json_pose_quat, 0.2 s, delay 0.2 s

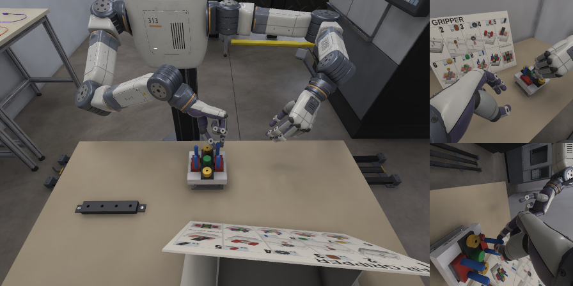R 557 175 134, 56 21 -80, -34 94 1, 1, tips 15 34 124, 16 56 125, 7 45 63, -10 43 56, -22 42 51. L 529 334 165, -15 -56 -82, -97 25 0, 32, tips 15 -23 124, 24 -71 125, 6 -71 125, -10 -40 66, -21 -39 59. Camera 980 152 607, -67 2 -74, 2 100 1
{"right": {"position": [0.557, 0.175, 0.134], "rotation": [0.311, -0.162, 0.935, 0.059], "gripper": 0.001, "thumb": [0.015, 0.034, 0.124], "index": [0.016, 0.056, 0.125], "middle": [0.007, 0.045, 0.063], "ring": [-0.010, 0.043, 0.056], "little": [-0.022, 0.042, 0.051]}, "left": {"position": [0.529, 0.334, 0.165], "rotation": [0.240, 0.582, -0.755, 0.183], "gripper": 0.032, "thumb": [0.015, -0.023, 0.124], "index": [0.024, -0.071, 0.125], "middle": [0.006, -0.071, 0.125], "ring": [-0.010, -0.040, 0.066], "little": [-0.021, -0.039, 0.059]}}

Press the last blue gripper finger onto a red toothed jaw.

{"right": {"position": [0.558, 0.175, 0.128], "gripper": 0.000, "thumb": [0.017, 0.047, 0.119], "index": [0.018, 0.043, 0.121], "little": [-0.021, 0.042, 0.051]}}
